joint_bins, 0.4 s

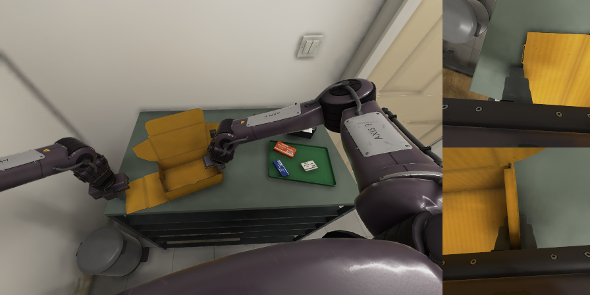R joints 84 29 -117 94 -47 -27 -36, 535 -107 21, 40 4 -92, 10 -100 0, 9. L joints 91 44 -124 88 -56 2 -40, 490 273 12, 0 0 -100, 10 -100 0, 0. Torso joints 825. Base. Head -16 52. Camera 126 -19 669, 59 -17 -79, -27 -96 0

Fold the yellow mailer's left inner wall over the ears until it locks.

128 129 128 129 129 128 128 0 130 161 140 138 147 161 107 0 128 128 128 128 128 128
